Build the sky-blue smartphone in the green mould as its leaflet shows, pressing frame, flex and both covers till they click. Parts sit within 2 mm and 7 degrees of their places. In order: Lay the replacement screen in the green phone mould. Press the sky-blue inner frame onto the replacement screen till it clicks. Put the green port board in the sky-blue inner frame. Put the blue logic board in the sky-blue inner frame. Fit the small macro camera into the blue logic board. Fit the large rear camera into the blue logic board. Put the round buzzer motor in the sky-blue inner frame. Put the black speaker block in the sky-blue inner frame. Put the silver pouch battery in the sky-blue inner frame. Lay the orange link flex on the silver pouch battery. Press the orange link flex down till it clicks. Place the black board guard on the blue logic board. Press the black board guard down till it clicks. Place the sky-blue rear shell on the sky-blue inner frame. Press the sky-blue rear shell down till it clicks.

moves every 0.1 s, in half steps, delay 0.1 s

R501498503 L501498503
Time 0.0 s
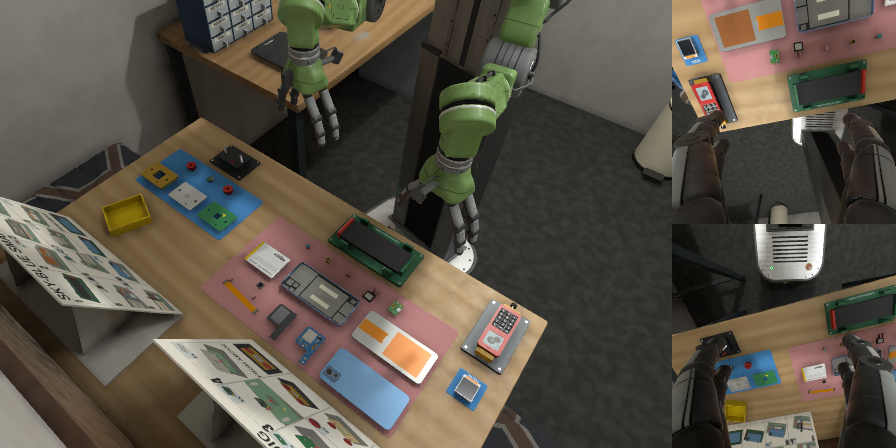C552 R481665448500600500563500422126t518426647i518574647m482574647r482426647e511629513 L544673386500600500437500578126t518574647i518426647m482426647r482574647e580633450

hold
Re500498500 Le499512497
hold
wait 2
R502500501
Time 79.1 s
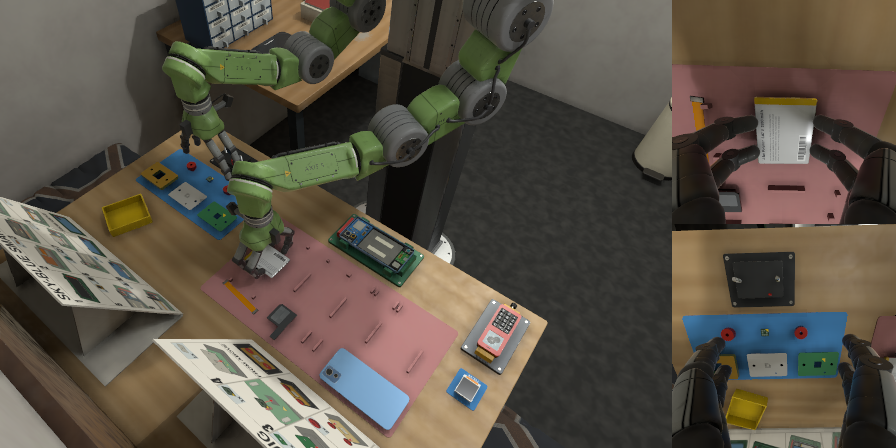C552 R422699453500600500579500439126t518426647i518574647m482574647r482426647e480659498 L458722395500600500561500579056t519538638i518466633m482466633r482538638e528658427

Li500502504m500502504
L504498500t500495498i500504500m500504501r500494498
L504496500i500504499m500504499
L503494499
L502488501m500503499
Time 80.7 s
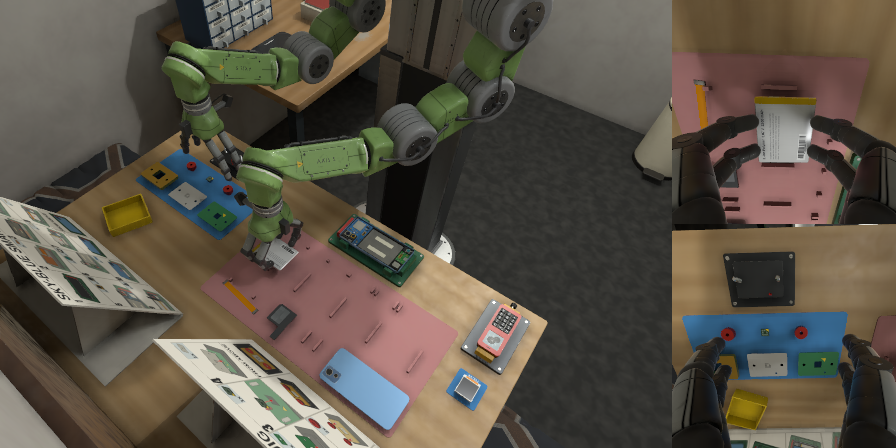C552 R422699453500600500579500439126t518426647i518574647m482574647r482426647e480659498 L465714396500600500561500579052t519535637i518466636m482466636r482535637e533658429

L607496512
L609500511
L609500513
L609500513
L609500513
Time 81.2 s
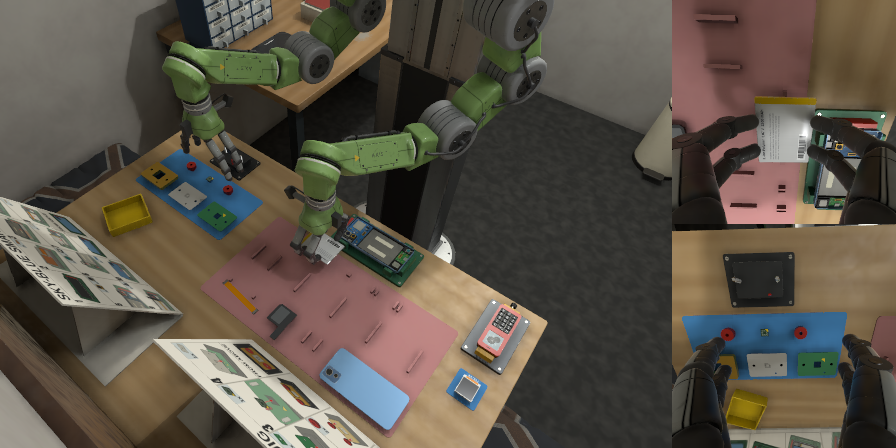C552 R422699453500600500579500439126t518426647i518574647m482574647r482426647e480659498 L491713399499600500561501579052t519535637i518466636m482466636r482535637e555662438

L609500513e576508546
L606502514e570506548
L596502512e559502548
L582504509e547498542
Re500498500 L557514507e530504530
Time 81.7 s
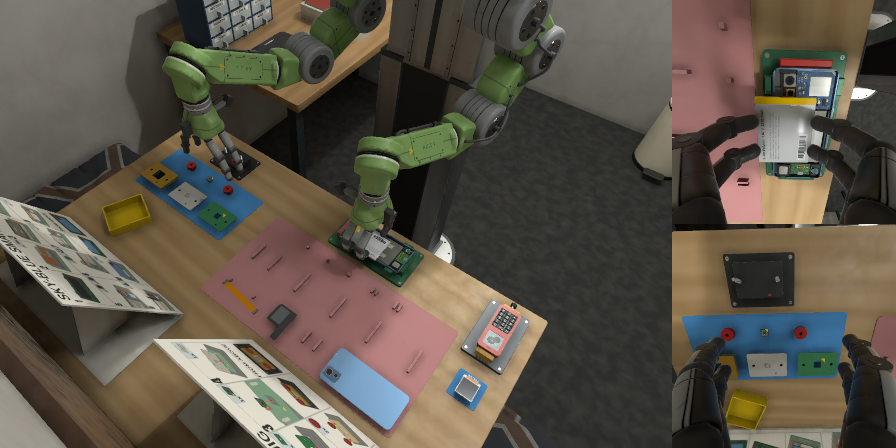C552 R422699453500600500579500439126t518426647i518574647m482574647r482426647e480659498 L517713402499600500561501579052t519535637i518466636m482466636r482535637e574664450

L533520504
L514514502
L505506503
hold
hold
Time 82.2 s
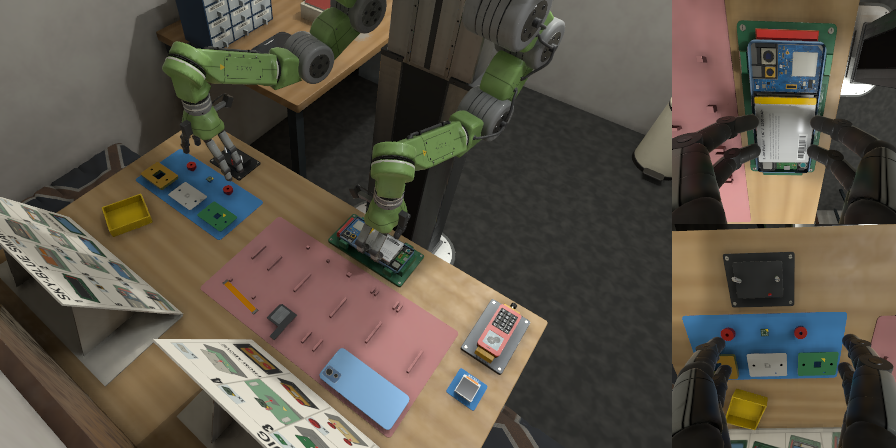C552 R422699453500600500579500439126t518426647i518574647m482574647r482426647e480659498 L523716403500600500561500579052t519535637i518466636m482466636r482535637e579665454

L502504501
L502508501
L502508501
L502506501
L502504501
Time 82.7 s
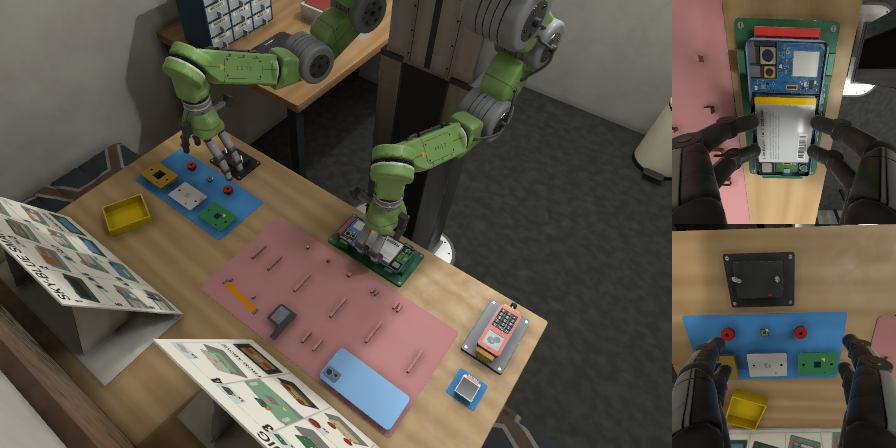C552 R422699453500600500579500439126t518426647i518574647m482574647r482426647e480659498 L523717403500600500561500579052t519535637i518466636m482466636r482535637e579665454

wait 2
Li500502500m500502500r500497499
L502496501t500499500i500501500m500501500r500499500
Lt500501501i500500501m500500501r500501501
L500496500i500499501m500499501
L501492503t500501501r500501501
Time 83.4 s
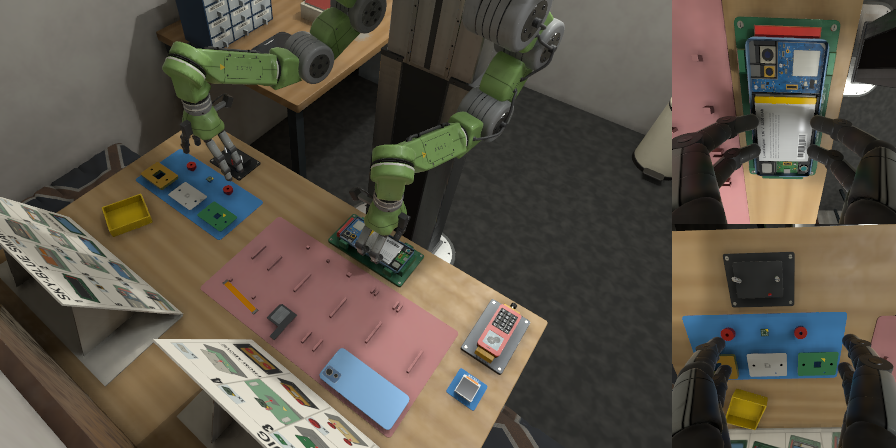C552 R422699453500600500579500439126t518426647i518574647m482574647r482426647e480659498 L523717403500600500561500579053t519535637i518466636m482466637r482535637e579665455

L501488503t500501501i500498501m500498501r500501500
L502486501i500498501
L500486500t500501500m500498500
L502490501r500501500
Li500499500
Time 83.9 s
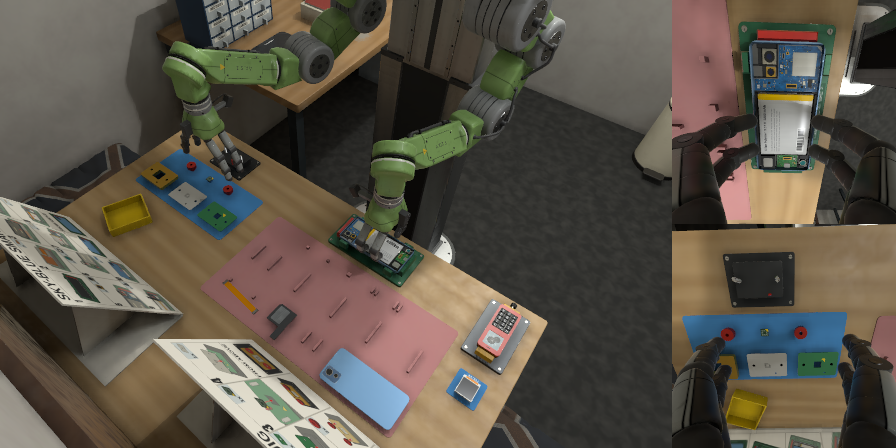C552 R422699453500600500579500439126t518426647i518574647m482574647r482426647e480659498 L523714403500600500561500579057t519536638i518464638m482464638r482536638e579664454

hold
hold
L477492492t500496495i500505493m500505493r500495493
L450488483500502500500t500489493i500511493m500511493r500489493
L422488473500504500500t500489494i500511494m500511494r500489494
L410496467500504500500i500510498m500510498r500490498
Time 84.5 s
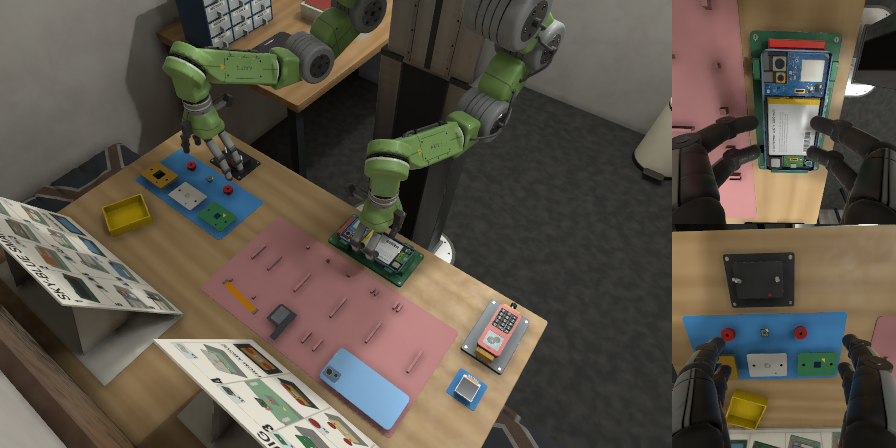C552 R422698453500600500579500439126t518426647i518574647m482574647r482426647e480659498 L518713401500600500561500579048t519532634i518468633m482468632r482532633e575664451

L401498462499504502500i500510499m500511500r500490499
L398498463499504502500t500498500i500511500m500511500r500489500
L398498463499504502500t500498500i500505500m500505500r500495500
L400498464499506502500t500493500i500505500m500504500r500495500
L400498464t500495500m500502500
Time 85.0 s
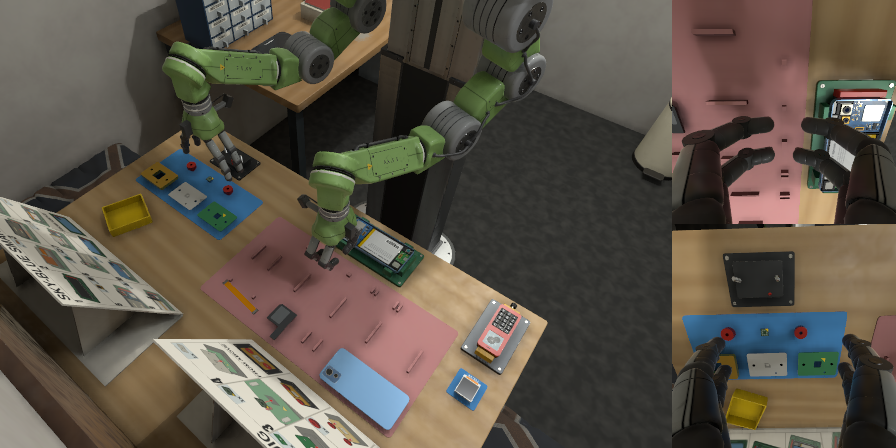C552 R422699453500600500579500439126t518426647i518574647m482574647r482426647e480659498 L493713392501600500564499577025t519524631i518483631m482483631r482517631e555662436

L398498463498504504500t500495500
L396498463498504504500t500496500
L398498463498506504500t500499499i500502499m500502499r500498499
L398498463498506504500t500496497i500508496m500508496r500492496
L400502464t500499499i500501499m500502499r500498499
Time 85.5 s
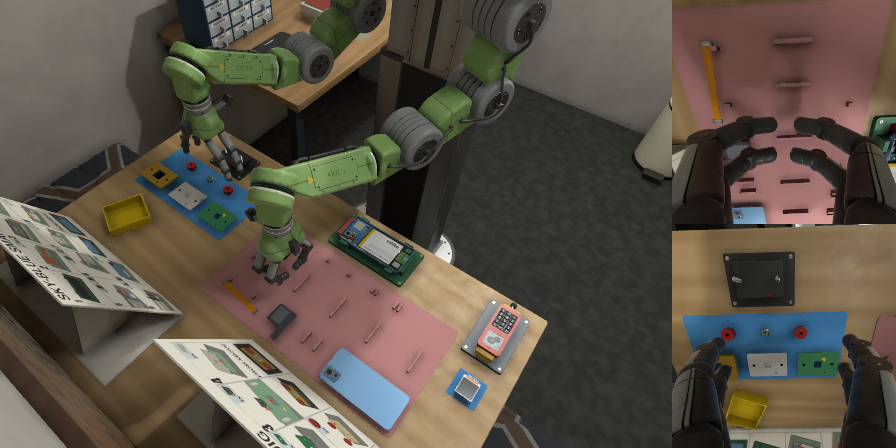C552 R422699453500600500579500439126t518426647i518574647m482574647r482426647e480659498 L467713382501600501567499574015t519517631i518486630m482485631r482514631e532655423

L408512466498504504500t500496499i500504498m500505498r500495498
L421520470t500500501i500496502m500496502r500504502
L448530480498504504500t500500501r500504502
L472532489i500496502
L491526496
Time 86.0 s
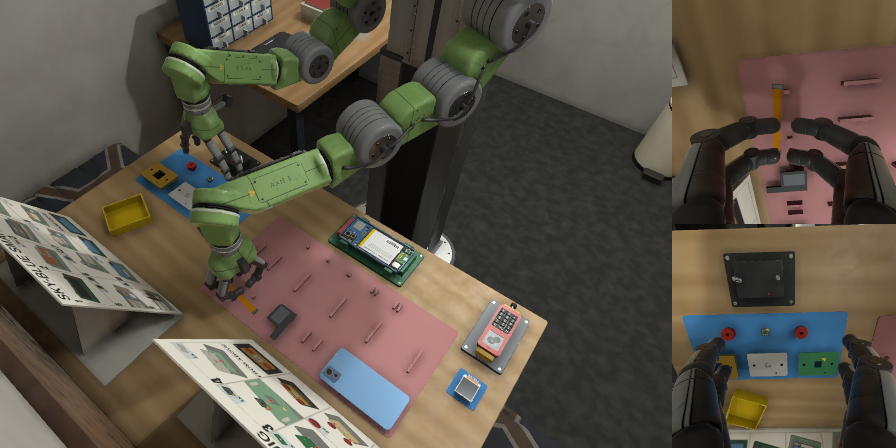C552 R422699453500600500579500439126t518426647i518574647m482574647r482426647e480659498 L446716375501600501570499572010t519514630i518489629m482489629r482511629e511643412

hold
hold
hold
L503510499
L502520501
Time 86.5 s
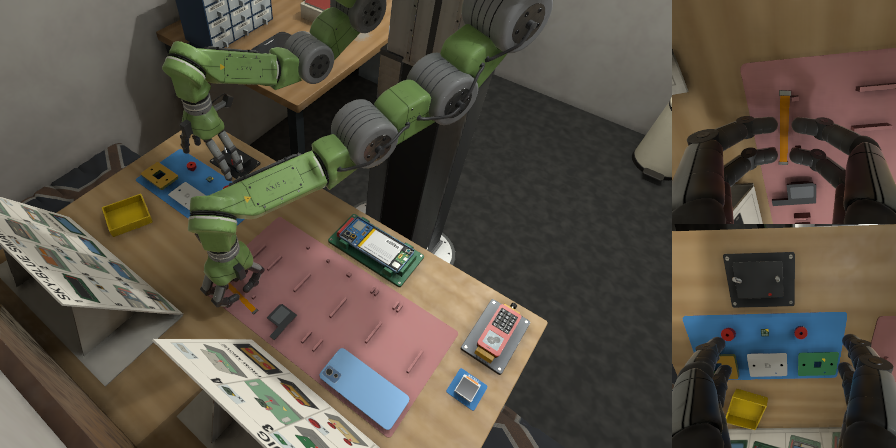C552 R422699453500600500579500439126t518426647i518574647m482574647r482426647e480659498 L444720374500600500570500571013t519515630i518486630m482486630r482514630e510643412

L504522502
L504520502
L504514500
L502508501
L504504502
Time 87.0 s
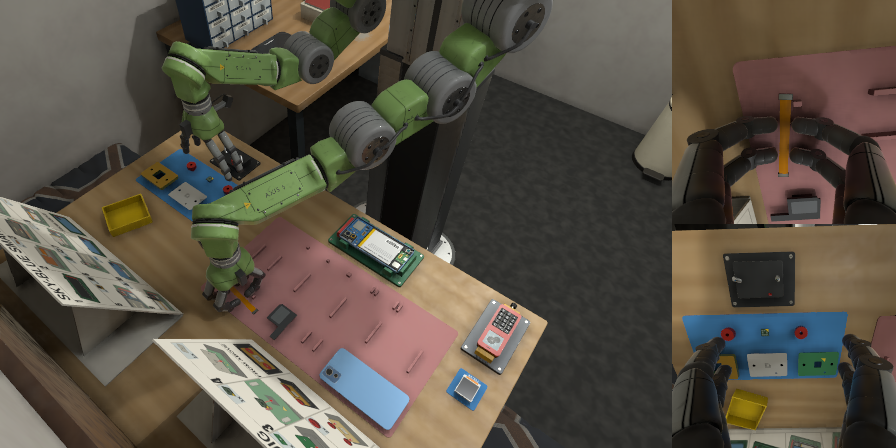C552 R422699453500600500579500439126t518426647i518574647m482574647r482426647e480659498 L444725374500600500570500571013t519515630i518486630m482486630r482514630e509643411

hold
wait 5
Lt500494500i500505500m500505500r500495500
hold
hold
Lt500497500i500505500m500505500r500495500
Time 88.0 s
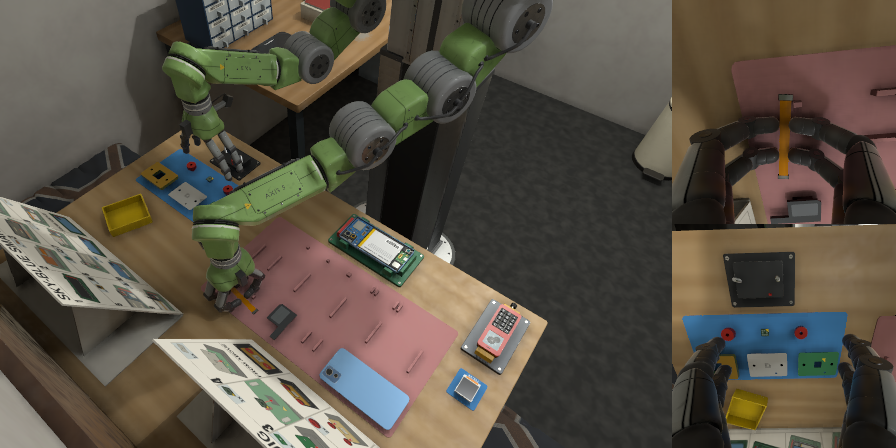C552 R422699453500600500579500439126t518426647i518574647m482574647r482426647e480659498 L444726374500600500570500571009t519512630i518487630m482488630r482512630e509644411

Lt500501499i500501499m500501499r500499499
hold
hold
L504498502
L504494502
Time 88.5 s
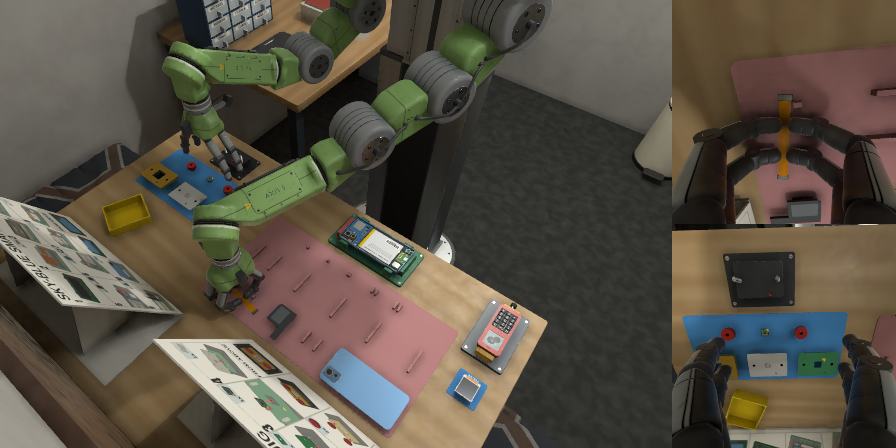C552 R422699453500600500579500439126t518426647i518574647m482574647r482426647e480659498 L444726374500600500570500571005t519511630i518490630m482490630r482510630e509644411

L504488502
L503480499
L504474500
L504478502
L504488502
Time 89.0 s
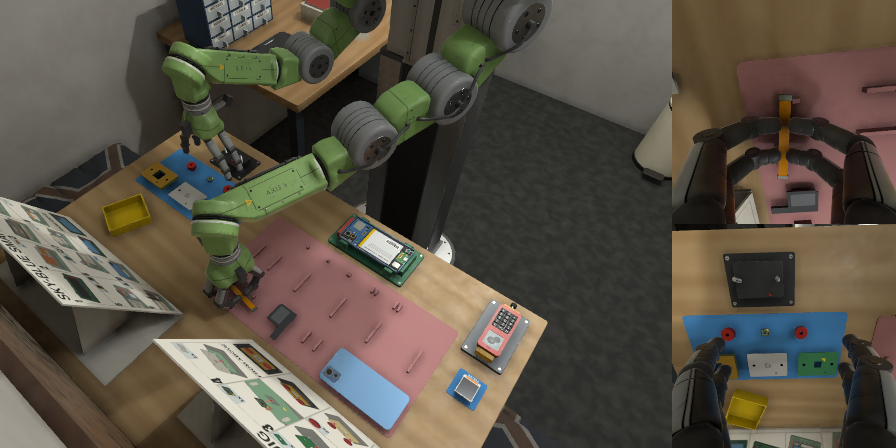C552 R422699453500600500579500439126t518426647i518574647m482574647r482426647e480659498 L444723374500600500570500571005t519511630i518490630m482490630r482510630e510644412

hold
hold
L514482504e513512506
L530466512500498500500e531528514
L558466523
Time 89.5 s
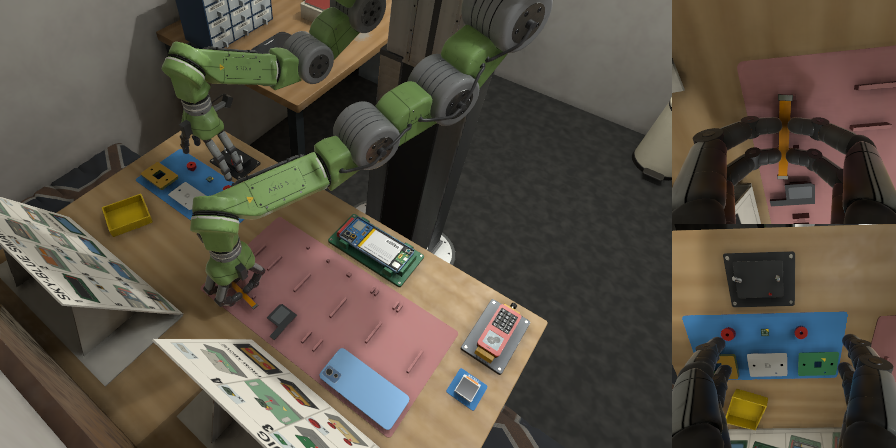C552 R422699453500600500579500439126t518426647i518574647m482574647r482426647e480659498 L445719374500600500570500571005t519511630i518490630m482490630r482510630e511644412

Re495510496 L586476533500496500500
L604488542501496498500
L609494544501496498500
L609500544501494498500
L610502543
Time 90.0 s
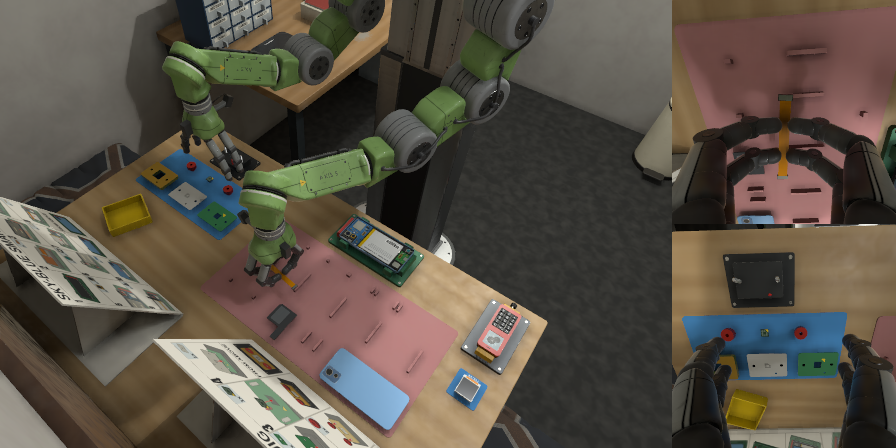C552 R422699453500600500579500439126t518426647i518574647m482574647r482426647e480660498 L468715383499600499568501573005t519511630i518490630m482490630r482510630e531657423

L610502543502494496500
L611502545
L609500544502496496500e588520552
L609500544501494498500
L609500544
